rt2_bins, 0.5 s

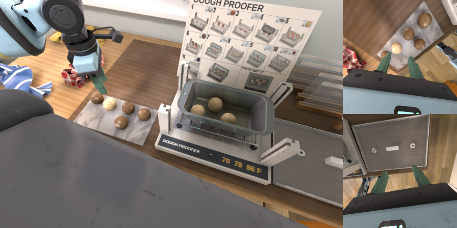R 432 -411 214, 10 2 -100, 18 -98 0, 66. L 396 364 148, -1 0 -100, -80 -59 1, 46. Base. Head 24 57. Camera 167 29 503, 50 22 -84, 40 -91 0

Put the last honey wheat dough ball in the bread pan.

0 128 128 128 128 128 128 103 124 144 81 127 128 124 149 128 128 128 128 128
